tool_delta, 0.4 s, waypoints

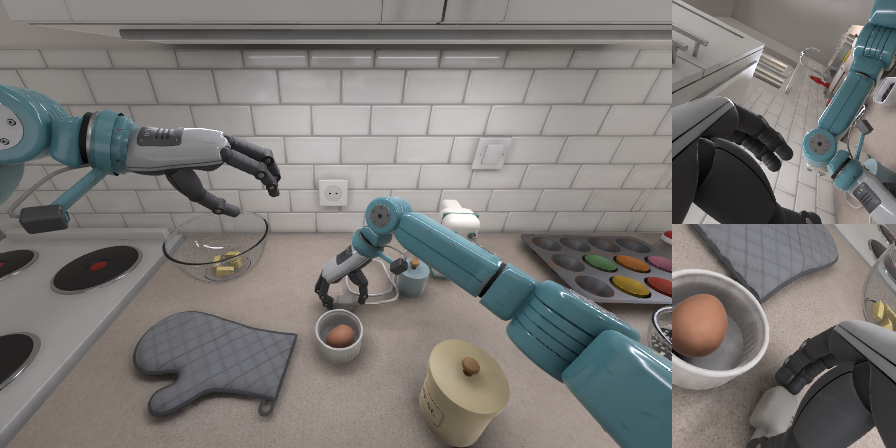R 21 439 396, 14 99 0, -99 14 1, 54, tips 15 12 124, 21 82 125, 4 81 125. L -117 155 321, 43 80 41, -87 49 -6, 52, tips 15 -14 124, 21 -81 125, 4 -80 125. Base. Head 0 31. Camera 466, 0 52 85, 100 0 0

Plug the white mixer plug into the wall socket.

R500500500500500500484t500510500i500490500m500490500 L500500500t500500500i500500500m500500500 B500500500
